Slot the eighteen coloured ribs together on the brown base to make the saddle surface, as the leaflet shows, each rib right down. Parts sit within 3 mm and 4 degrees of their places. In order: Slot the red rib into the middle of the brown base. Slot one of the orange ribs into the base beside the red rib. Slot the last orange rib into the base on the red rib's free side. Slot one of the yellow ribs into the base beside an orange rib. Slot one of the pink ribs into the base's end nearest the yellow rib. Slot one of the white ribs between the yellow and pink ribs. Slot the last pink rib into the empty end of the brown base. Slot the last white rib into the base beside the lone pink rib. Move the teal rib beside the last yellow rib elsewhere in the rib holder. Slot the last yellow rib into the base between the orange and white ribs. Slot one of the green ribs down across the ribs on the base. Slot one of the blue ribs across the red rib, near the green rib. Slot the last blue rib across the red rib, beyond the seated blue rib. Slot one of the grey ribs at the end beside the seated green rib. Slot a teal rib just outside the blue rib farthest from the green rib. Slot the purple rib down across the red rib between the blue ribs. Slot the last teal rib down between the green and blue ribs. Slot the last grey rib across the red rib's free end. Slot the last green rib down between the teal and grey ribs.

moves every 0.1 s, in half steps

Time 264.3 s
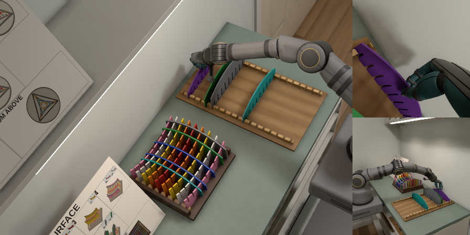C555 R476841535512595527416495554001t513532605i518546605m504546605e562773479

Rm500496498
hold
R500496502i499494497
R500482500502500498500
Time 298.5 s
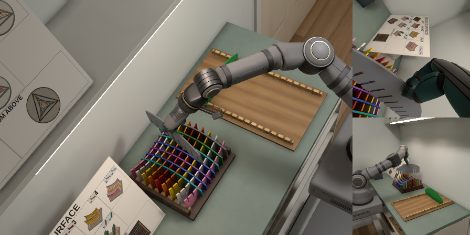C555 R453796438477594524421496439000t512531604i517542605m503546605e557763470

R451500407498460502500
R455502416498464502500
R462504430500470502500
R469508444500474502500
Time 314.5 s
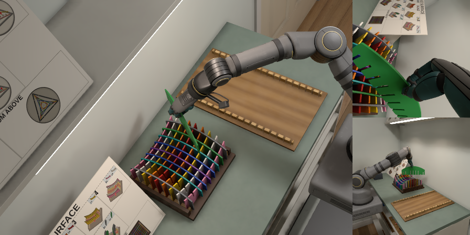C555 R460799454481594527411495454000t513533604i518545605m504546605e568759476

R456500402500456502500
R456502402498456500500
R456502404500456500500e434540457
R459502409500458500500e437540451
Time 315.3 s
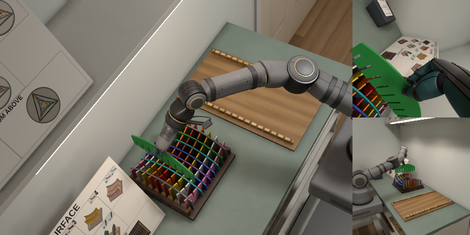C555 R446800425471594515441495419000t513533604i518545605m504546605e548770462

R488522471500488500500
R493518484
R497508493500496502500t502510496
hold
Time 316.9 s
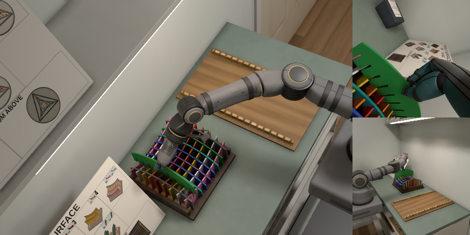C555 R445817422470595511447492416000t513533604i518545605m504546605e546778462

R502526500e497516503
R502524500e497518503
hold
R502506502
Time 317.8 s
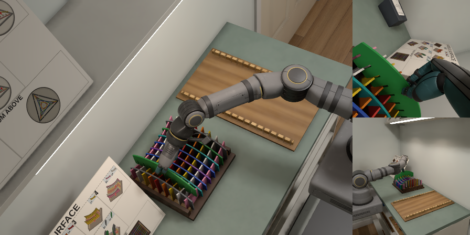C555 R445821422470595511447492416000t513533604i518545605m504546605e546781463

R502506502
R502510500
R502512500
R502512500
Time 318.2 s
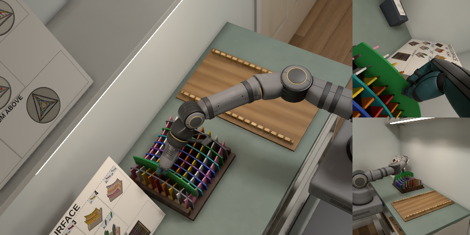C555 R445823422470595510447492415000t513533604i518545605m504546605e546782463

R502512502
R502512502
R502512502
R502512500
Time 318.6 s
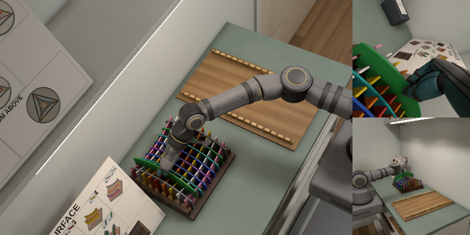C555 R445826422470595511447493415000t513533604i518545605m504546605e546783463

R500512500
R500512500
R502510502
R502510502
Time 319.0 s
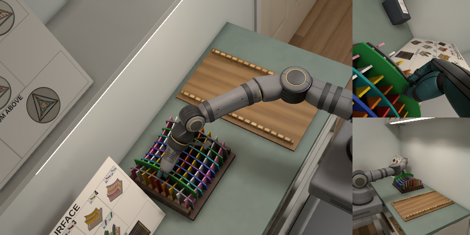C555 R445828422470595510447492415000t513533604i518545605m504546605e546784463

R502512502
R502512500
R502510502495500503500
R502506502490500506500
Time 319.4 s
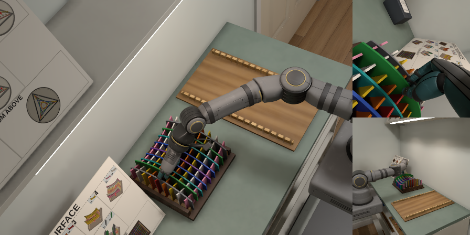C555 R445830422469595509447491415000t513533604i518545605m504546605e546785464

R503504503486500509500
R503502503486500509500
hold
hold
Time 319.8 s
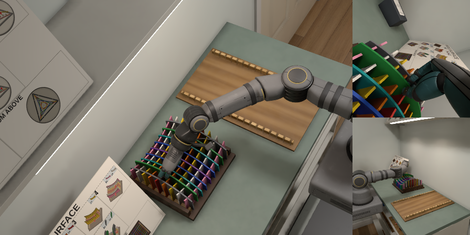C555 R445831422465594503448483416000t513533604i518545605m504546605e548788467

hold
R502500502t501508498i500495498m500497499
R503500505t500503499i500498499m500499499
Rt500499500i500501500m500501500
Rt500499500i500501500m500501500
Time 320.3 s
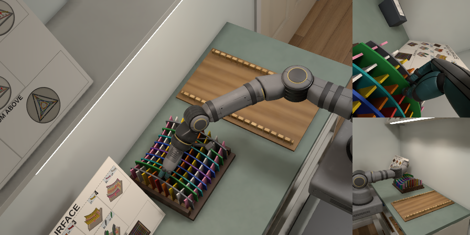C555 R445831422465594503448483416002t513532604i518546606m504547605e548788468

Rt500498500i500501500m500502500
R502498502t500497500i500502500m500502500
Rt500496500i499505500m500504500
Rm500505500
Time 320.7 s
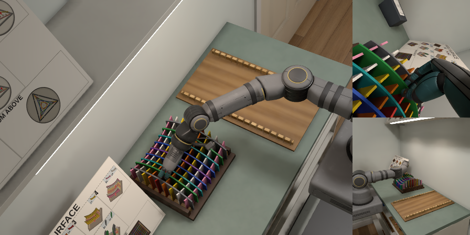C555 R445831423465594503448483416007t513529604i518549606m504549605e548788468

Rt500497500i500503500m500503500
hold
hold
R502482500
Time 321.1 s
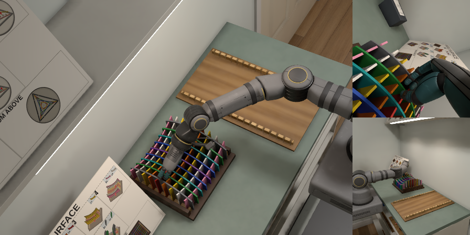C555 R446831423465594503448483416013t513527604i518552606m504552605e548788468

R502460502
R503430505e502472500
R510412510t500497500i500502500m500503500e507466506
R523408524498500498500t500492500i500508500m500508500
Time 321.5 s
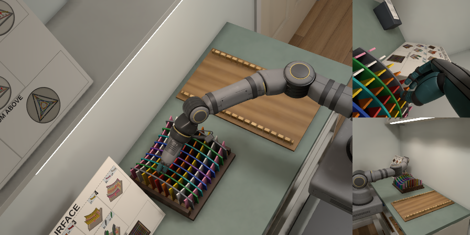C555 R446819423465593503448483416016t513525604i518553606m504554605e549784468

R543414538499500496500t500487500i500513500m500513500
R561428557499500494500t500484500i500517500m500516500
R575438570500502492500t500482500i500518500m500517500
R583446580498502489500t500481500i500518500m500517500e571478559
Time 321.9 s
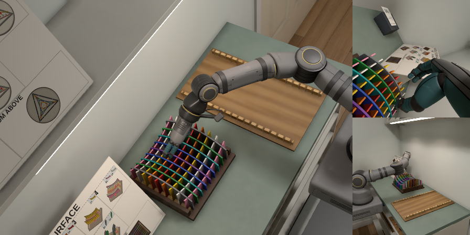C555 R457807433468595503447484417055t513506605i518574606m504573605e557777475

R588448583498502489500t500482499i500514499m500518500e572482555
R590448585498500489500t500486499i500511499m500514500e573486549
R590448585498500489500i500507498e573480541
R590448585499500487500e570484534
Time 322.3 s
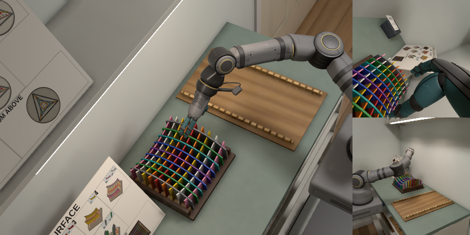C555 R472797448473596502445486417081t513490603i518588604m504590606e570774485

R590448585499500487500e565486529
R588448583499500487500i500501500e562490524
R585450580498500489500
R570458565500500492500
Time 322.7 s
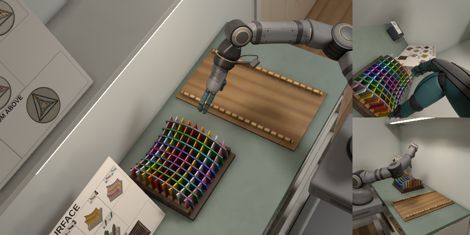C555 R487789462479598501444489418081t513489603i518589604m504590606e581772489

R551470548499500494500
R529482527
hold
hold
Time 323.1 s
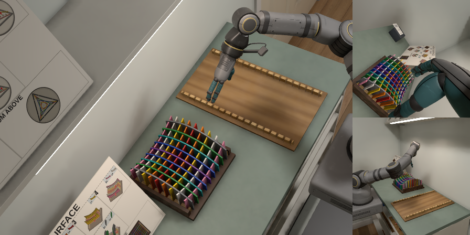C555 R493785467481598501444490418081t513489603i518589604m504590606e586770490

hold
hold
hold
hold
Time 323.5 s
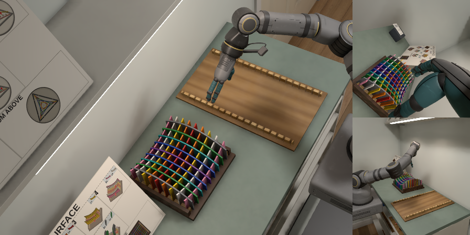C555 R493786467482598501444490418081t513489603i518589604m504590606e586770490

hold
hold
hold
hold
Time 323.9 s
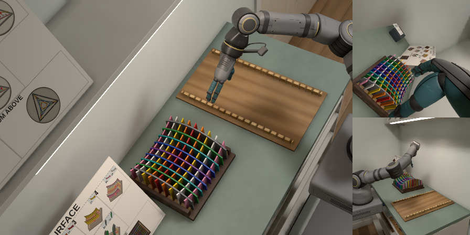C555 R493786467482598501444491418081t513489603i518589604m504590606e586770490

done
